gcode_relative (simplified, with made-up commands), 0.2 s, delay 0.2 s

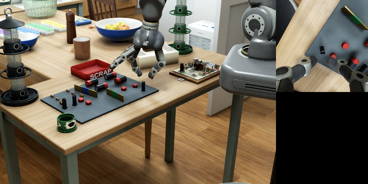R 473 -28 843, 9 1 -100, 98 15 9, 23, tips 0 -24 176, 30 125 157, 0 22 178, -30 124 157. Base. Camera -20 1280 1403, 34 -84 -42, -93 -37 1

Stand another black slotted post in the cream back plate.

G91 G1 X0.0 Y0.0 Z0.0 A0.0 B0.0 C0.0 S23.1
